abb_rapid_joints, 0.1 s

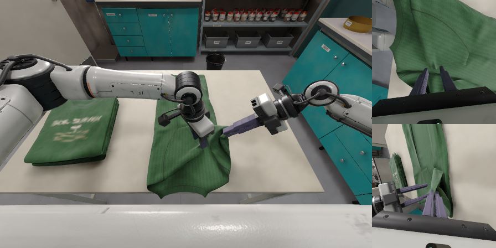R joints 47 66 -57 112 -70 61 46, 399 -152 908, 0 71 -70, -27 -68 -68, 4. L joints 84 13 -97 100 -97 72 29, 387 -54 863, 0 -19 -98, 85 51 -10, 38. Torso joints 366. Base. Head 0 55. Camera 142 0 1324, 57 0 -82, 0 -100 0
T_ROB_R: MoveAbsJ [46.6,66.0,-56.9,111.9,-70.3,61.5,46.3], vmax, fine, tool0;
T_ROB_R: g_MoveTo 4.5;
T_ROB_L: MoveAbsJ [83.7,13.0,-96.6,99.7,-96.9,72.3,28.8], vmax, fine, tool0;
T_ROB_L: g_MoveTo 37.9;
Set_torso [366.0];
Set_base [0.0,0.0,0.0];
Set_head [-0.1,54.9];

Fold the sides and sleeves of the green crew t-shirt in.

T_ROB_R: MoveAbsJ [47.6,66.0,-57.1,113.2,-71.4,61.8,48.8], vmax, fine, tool0;
T_ROB_R: g_MoveTo 0.0;
T_ROB_L: MoveAbsJ [86.6,13.6,-96.3,100.4,-93.7,73.2,29.9], vmax, fine, tool0;
Set_torso [363.0];
Set_head [0.0,54.9];
